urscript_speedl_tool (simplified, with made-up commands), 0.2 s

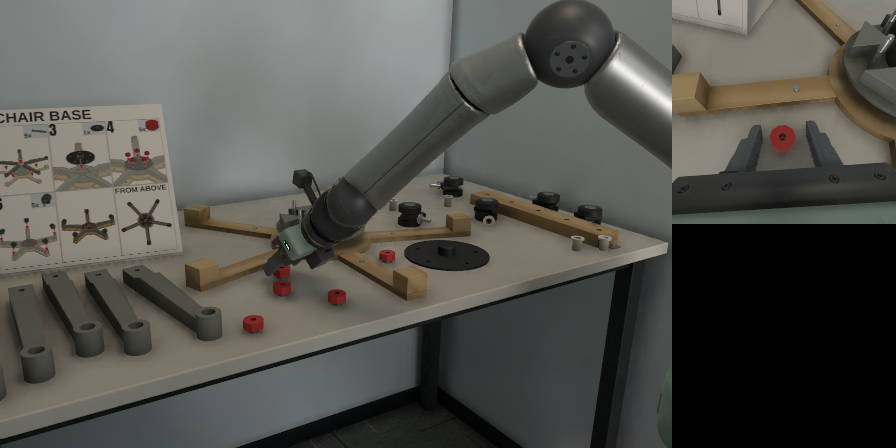R -89 400 1047, -52 65 56, 70 -5 71, 49. Camera 427, 0 30 95, 100 -1 0

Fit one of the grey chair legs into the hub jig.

speedl(in_tool([0.018, 0.002, -0.016, 0.00, 0.00, 0.00]), a=5)
rq_move(141)
